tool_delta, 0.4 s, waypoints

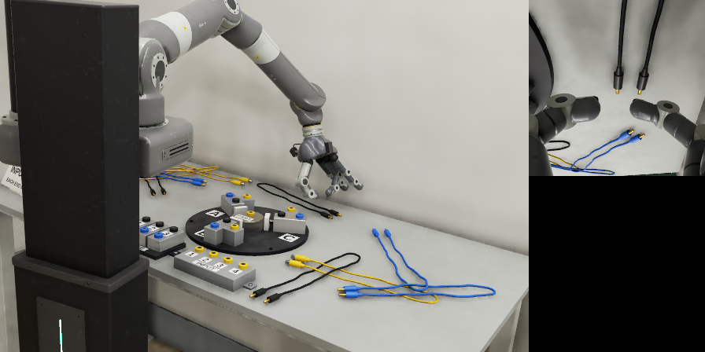R 202 575 1693, 22 95 -24, 79 -2 62, 29, tips 0 -29 157, 30 119 162, 0 24 160, -30 119 162. Base. Camera 636, 2 30 96, 100 -6 0

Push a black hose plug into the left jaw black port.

R498501516500501500494t500503500i500505496m500498498r500505496 B500500500
